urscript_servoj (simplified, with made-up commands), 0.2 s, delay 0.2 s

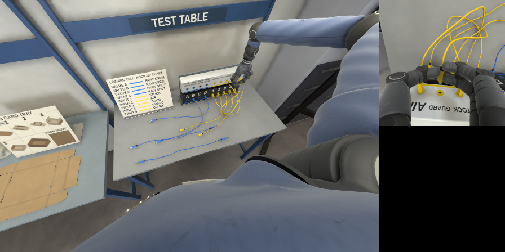R joints 97 60 -116 81 -71 5 19, 788 -633 180, 1 -1 -100, -3 100 -1, 3, tips 0 -15 159, 15 9 160, -15 13 161. Torso joints 894. Base. Head -17 57. Camera 125 -31 845, 51 -15 -85, -29 -96 0
servoj([1.7012, 1.0504, -2.0185, 1.4050, -1.2421, 0.0937, 0.3289])
rq_move(249)
set_thumb([0.000, -0.015, 0.159])
set_index([0.015, 0.009, 0.160])
set_middle([-0.015, 0.013, 0.161])
set_torso([0.894])
set_base([0.000, 0.000, 0.0000])
set_head([-0.2988, 1.0009])

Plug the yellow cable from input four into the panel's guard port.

servoj([1.6814, 1.0411, -2.0171, 1.3962, -1.2226, 0.0794, 0.3368])
rq_move(254)
set_thumb([0.000, 0.007, 0.143])
set_index([0.015, -0.008, 0.148])
set_middle([-0.015, -0.007, 0.149])
set_head([-0.2968, 0.9998])
